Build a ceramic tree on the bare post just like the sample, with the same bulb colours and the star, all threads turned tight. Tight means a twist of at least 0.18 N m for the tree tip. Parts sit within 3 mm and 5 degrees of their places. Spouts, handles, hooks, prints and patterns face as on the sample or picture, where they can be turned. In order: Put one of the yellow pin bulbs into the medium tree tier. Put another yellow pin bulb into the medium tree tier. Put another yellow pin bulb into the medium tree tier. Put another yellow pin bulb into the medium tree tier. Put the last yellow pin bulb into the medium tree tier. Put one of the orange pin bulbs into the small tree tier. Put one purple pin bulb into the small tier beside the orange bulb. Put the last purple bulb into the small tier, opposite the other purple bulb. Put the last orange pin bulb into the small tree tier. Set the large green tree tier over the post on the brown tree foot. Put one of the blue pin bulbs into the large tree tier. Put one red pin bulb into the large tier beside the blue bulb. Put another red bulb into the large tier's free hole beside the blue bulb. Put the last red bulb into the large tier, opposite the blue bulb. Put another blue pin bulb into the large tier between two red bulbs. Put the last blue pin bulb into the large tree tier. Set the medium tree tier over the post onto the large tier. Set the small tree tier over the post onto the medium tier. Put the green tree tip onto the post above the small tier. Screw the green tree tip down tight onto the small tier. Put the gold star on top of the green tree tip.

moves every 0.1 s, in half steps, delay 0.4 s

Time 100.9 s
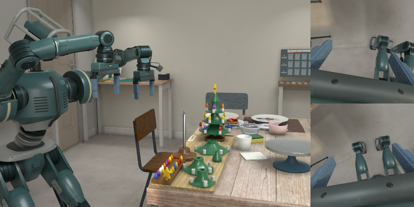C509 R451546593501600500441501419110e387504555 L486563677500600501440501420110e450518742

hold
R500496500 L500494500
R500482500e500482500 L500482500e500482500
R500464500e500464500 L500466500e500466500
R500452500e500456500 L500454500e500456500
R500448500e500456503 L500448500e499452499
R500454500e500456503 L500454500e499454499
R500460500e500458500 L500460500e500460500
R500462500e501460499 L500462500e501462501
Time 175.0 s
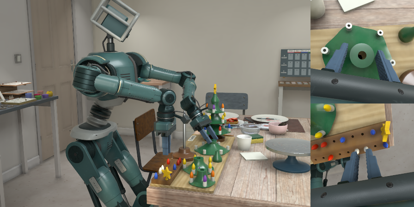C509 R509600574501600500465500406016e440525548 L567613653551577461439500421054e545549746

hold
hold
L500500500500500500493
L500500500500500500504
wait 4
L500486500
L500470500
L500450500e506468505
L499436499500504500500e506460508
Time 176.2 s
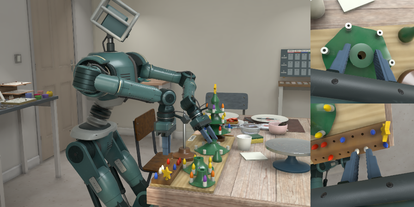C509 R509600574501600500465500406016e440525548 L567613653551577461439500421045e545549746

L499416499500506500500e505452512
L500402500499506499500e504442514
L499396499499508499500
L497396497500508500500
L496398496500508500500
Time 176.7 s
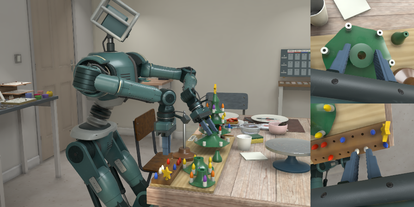C509 R509600574501600500465500406016e440525548 L567601653550577460437500422045e546543747

L491402492500508500500
L482412487500506500500e498452493
L472424480499506499500e499456483
L460438472499506499500e500462476
L451450467500506500500
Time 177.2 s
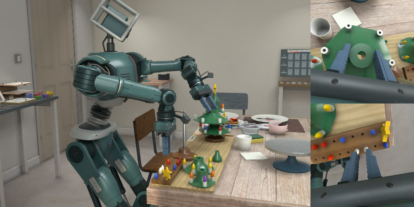C509 R509600574501600500465500406016e440525548 L566573652547577457432500427045e546529751

L438468458500506500500
L428480452500506500500
L422490446500506500500
L419496444500508500500
L426502450499508499500
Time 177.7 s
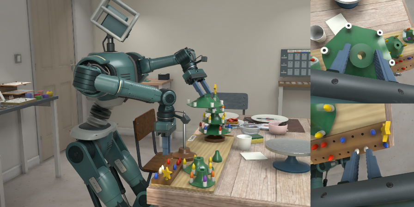C509 R509600574501600500465500406016e440525548 L556556645544577454428500431045e546517745

L443508462499506499500e494492446
L466514478e495496466
L485516492e499504486
L496510499e501504499
hold
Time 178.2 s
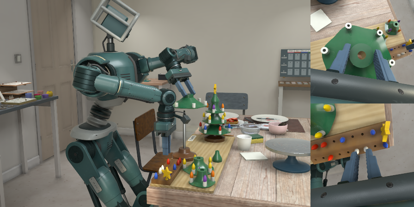C509 R509600574501600500465500406016e440525548 L535554632542577451424500435045e546514727

L500500500
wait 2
L500502500
L500506500
L500508500
L499510499
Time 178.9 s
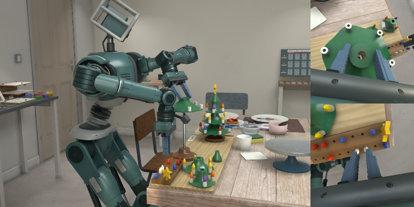C509 R509600574501600500465500406016e440525548 L532557630541577451423500436045e546514722

L497510500
L499510501
L501510501
L500510500
L500510500
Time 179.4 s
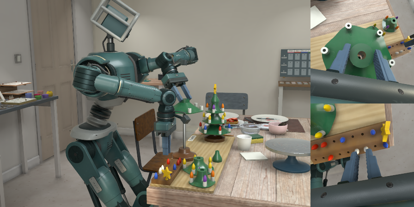C509 R509600574501600500465500406016e440525548 L532559629541577451423500436045e546515722

L500510500
L500510500
L500508500
L499506501
L499502501
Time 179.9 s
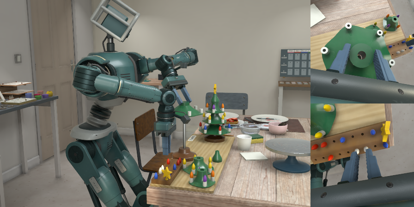C509 R509600574501600500465500406016e440525548 L532563629541577451423500436045e546517722

hold
hold
L500510500
L500526500
L500546500
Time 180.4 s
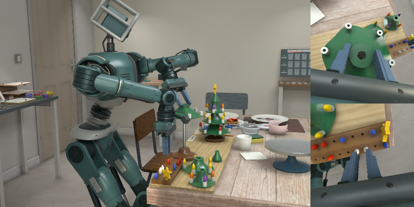C509 R509600574501600500465500406016e440525548 L532565630541577451423500436045e547518722

L500560500e503532494
L499568501e501532493
L499568501
L500568500
L500568500
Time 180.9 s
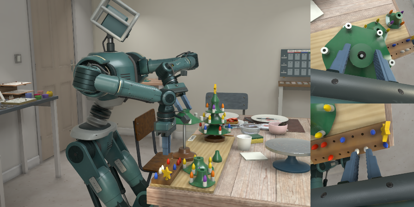C509 R509600574501600500465500406016e440525548 L532572629541577451423500436045e547522721

L500566500
L499562501e497534495
L499548501
L499530501
L500514500
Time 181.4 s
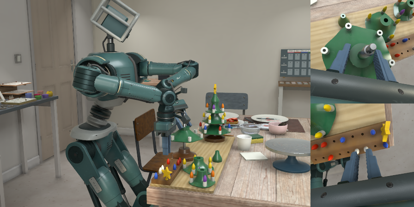C509 R509600574501600500465500406016e440525548 L532592629541577451423500436045e547533720

L500506500501500501500
L500502500
hold
hold
L500500500500500500510
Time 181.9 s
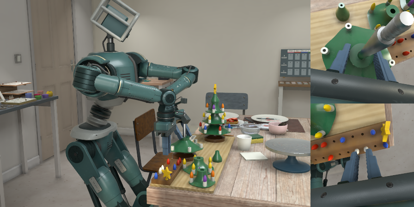C509 R509600574501600500465500406016e440525548 L532601629541577451423500436045e547540719

hold
hold
hold
R503504503 L497494506
R509510511500504500500 L491484513
R517518523500510500500 L487474526503500503500
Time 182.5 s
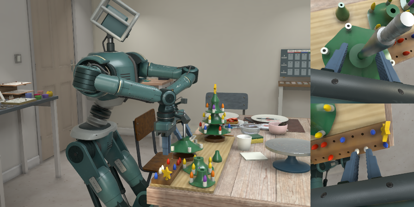C509 R509600574501600500465500406016e440525548 L531602629541577451423500436055e547540719

R527528535500520500500 L490472544509498508500
R530536538500526500500 L501474568515494513500e507464546
R527538535500526500500 L509478589521492519500
R520534526500522500500 L514480601524492521500
R511526512501512499500 L514482604524492524500e495464584
R503514503 L514482604525490525500e491464586
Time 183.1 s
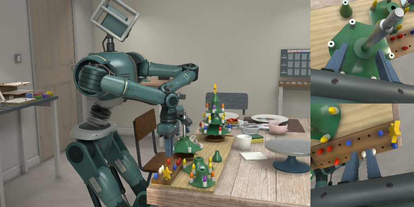C509 R512604578501600500457500410016e447525549 L529597635539579454423500436055e548536723

R500506500 L514480604525490525500e485472586
L514480604525490525500e480480579
L514482604523490526500e475484579
L512482597521492524500
L510484584518494522500
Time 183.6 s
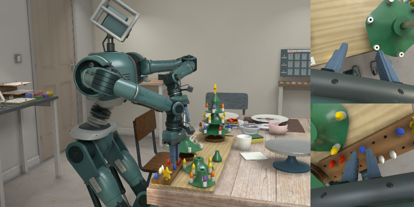C509 R517612584501600500444501417016e455528551 L533591662525594475429500430055e548526745

L509488565515494516500
L508492542509496508500
L505496521504498504500
L500498508
hold
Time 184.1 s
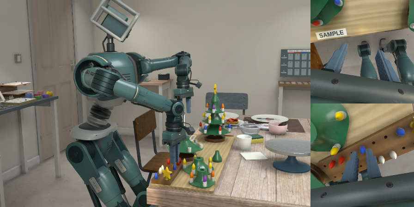C509 R517613584502600500444501417016e455528551 L537586689504600496435500424055e541523765

hold
hold
R500512500
R499524501
R499528501
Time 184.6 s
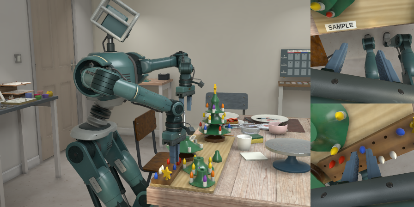C509 R517613584502600500444501417016e455528551 L538585695500600500436500423055e539523770

R500526500
R500518500
R500512500
hold
hold
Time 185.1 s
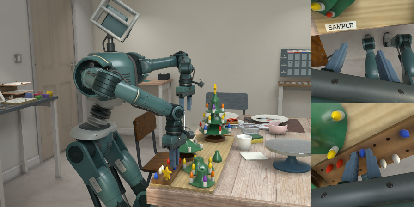C509 R517617584502600500444501417016e456530552 L538585695500600500436500423055e539523769

R500500500500500500494
hold
hold
R500500500500500500496
hold
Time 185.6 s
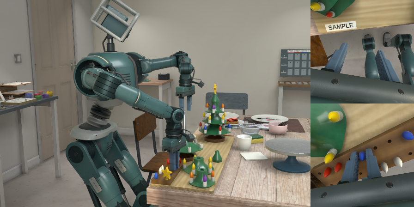C509 R517620584502600500444501417016e457531552 L538585695500600500436500423055e539523769

R500500500500500500496
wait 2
R500482500
R501462501
R506450508
R514444518
R527446535
R541452553e551472521
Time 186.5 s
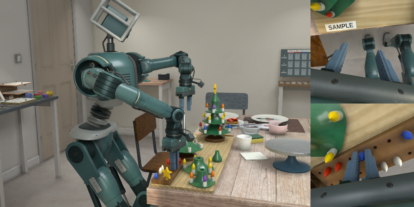C509 R517618584501600500444501417012e457531552 L538585695500600500436500423055e539523769

R552460568
R558468576
R561476579
R563480580
R564484581
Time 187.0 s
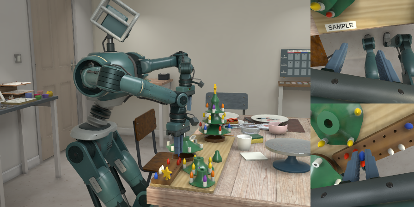C509 R523604591502600500444501417012e462525554 L538585695500600500436500423055e539523769

R561490579
R550502567e557504556
R540514552e542508546
R523524528e524508530
R508524509e511512512
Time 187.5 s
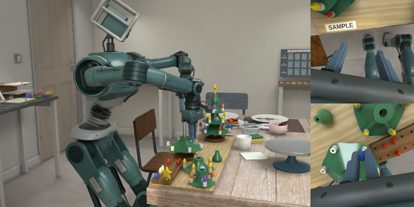C509 R540597613501600500444501417012e483522567 L538585695500600500436500423055e539522769

R501512501
hold
hold
hold
hold
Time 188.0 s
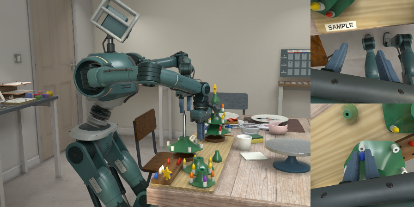C509 R549601625501600500444501417012e493525578 L538585695500600500436500423055e539523769

R500502500
R500506500
R500510500
R500512500
R500512500
R500512500
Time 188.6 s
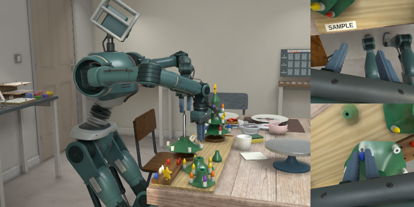C509 R549602625501600501444501417012e493525578 L538585695500600500436500423055e539522769

R500512500
R500510500
R500508500
hold
hold
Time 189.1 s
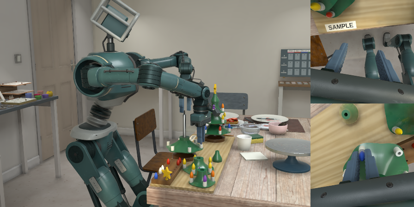C509 R549605625501600501444501417012e494527578 L538585695500600500436500423055e539522769

hold
R500500500500500500510
R500500500500500500504
R500492500
R500474500
R497460497
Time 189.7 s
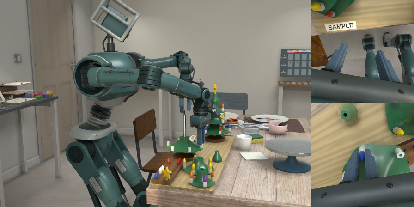C509 R549606625501600501444501417012e494528578 L538585695500600500436500423055e539522769

R487458488500498500500
R472468475500494500500
R452484457500492500500
R439500445499490501500
R433512440499488501500
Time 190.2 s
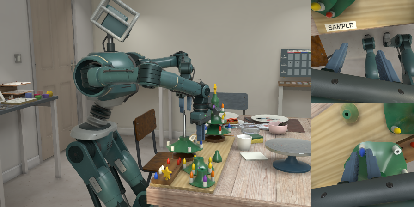C509 R549601624502600501444501417016e493525577 L538585695500600500436500423055e539522769

R433524443500488500500e436504448
R439536448500490500500e442510456
R452544460500492500500e460516472
R470552473499492501500e475518483
R482548484499494501500e491520495
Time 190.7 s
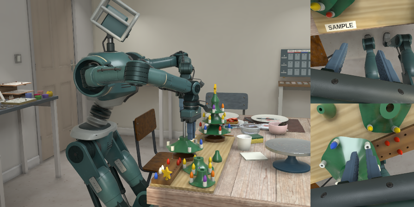C509 R535598613502600500451501413016e480523565 L538585695500600500436500423055e539522769

R493532493 Le500498500
R499516499500498500500
R500508500
hold
hold
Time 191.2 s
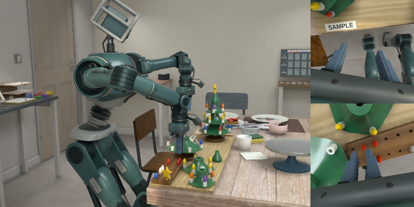C509 R524610603501600500458501409016e471527558 L538585695500600500436500423055e539523769

hold
R501512501
R501524501
R500530500
R500526500
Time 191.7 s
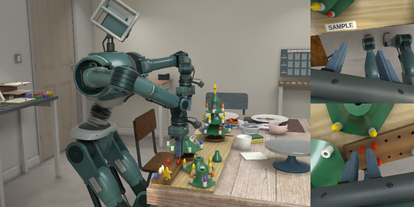C509 R524612603501600500459501409016e471527558 L538585695500600500436500423055e539522769

R499518501
R500510500
hold
R500502500
R500500500500500500494
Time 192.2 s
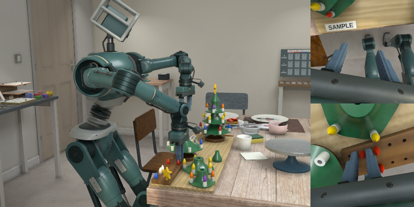C509 R524619603501600500459500409016e472530559 L538585695500600500436500423055e539522769

hold
R500500500500500500495
hold
R500500500500500500496
hold
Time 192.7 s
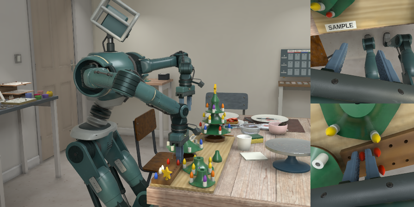C509 R524619603501600500459500409012e473531559 L538585695500600500436500423055e539522769

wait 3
R500482500
R501464501
R509452508
R521446519
R534440528
R542442535
R539458532
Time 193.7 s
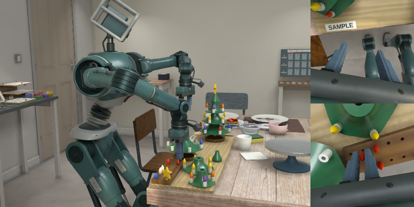C509 R524614603502600500459501409012e472529559 L538585695500600500436500423055e539522769

R531476525
R519494515
R507506507
R501508501
hold
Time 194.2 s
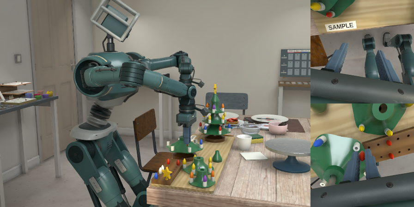C509 R533600611501600500459500409012e478523563 L538585695500600500436500423055e539522769

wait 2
R500502500
R500506500
R499510499
R499510499
R500512500
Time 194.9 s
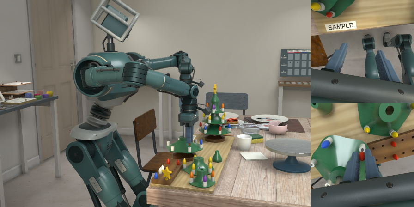C509 R535601612501600500459501409012e481523565 L538585695500600500436500423055e539522769

R500512500
R500512500
R500510500
R500510500
hold
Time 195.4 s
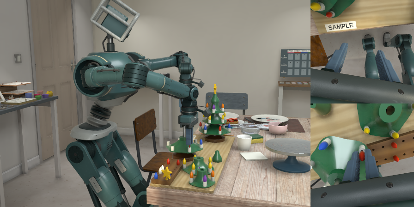C509 R535603612501600500459500409012e481525565 L538585695500600500436500423055e539522769

R500502500
hold
hold
R500500500500500500510
R500500500500500500504
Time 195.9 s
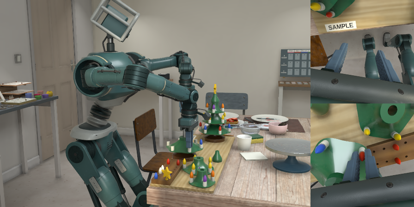C509 R535606612501600500459501409012e481526565 L538585695500600500436500423055e539522769

R500492500
R500474500
R496464496
R486468485500498500500
R474482469500496500500
R460498451500494500500
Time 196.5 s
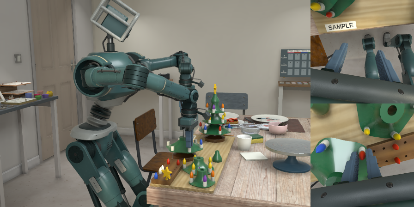C509 R535605612501600500459500409016e481526565 L538585695500600500436500423055e539522769

R453514445500494500500e443498465
R456528450501494501500
R467540462500494500500
R480550477500494500500
R489546488
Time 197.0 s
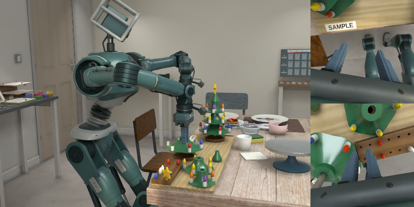C509 R528600604502600500462501407016e473523560 L538585695500600500436500423055e539522769

R497532495499498501500
R499518499
R501508501
hold
R500500500
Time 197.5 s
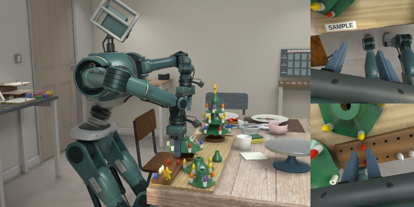C509 R522611596501600500466501406016e465527555 L538585695500600500436500423055e539523769

hold
R500504500
R500516500
R499526499
R499528499
R500524500
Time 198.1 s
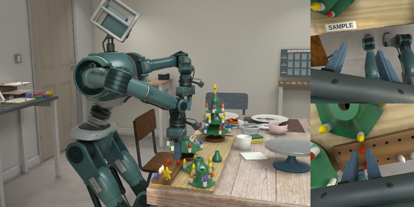C509 R522613597501600500467500406016e466528555 L538585695500600500436500423055e539523769

R501516501
R500506500
R500502500
hold
R500500500500500500494
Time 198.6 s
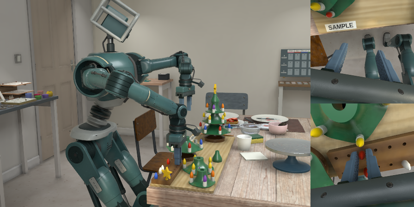C509 R521619596501600500467500406016e467531556 L538585695500600500436500423055e539523769

hold
R500500500501500499495
hold
R500500500500500500496
hold
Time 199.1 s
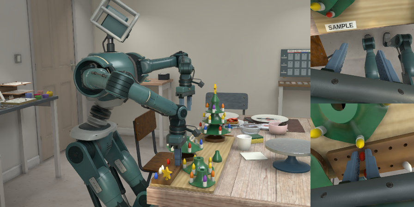C509 R522619596501600500467500406012e467532556 L538585695500600500436500423055e539523769

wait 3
R500482500
R501462501
R504444504500498500500
R509434508e497466500
R524432516500498500500
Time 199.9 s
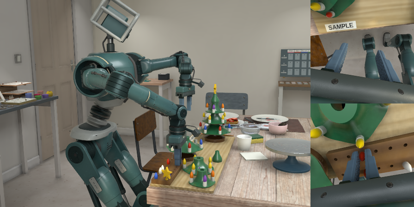C509 R521619596501600500467501406012e467532556 L538585695500600500436500423055e539523769

R535436526
R549448536499498501500
R562460545500496500500
R571474556500496500500
R573482563500496500500
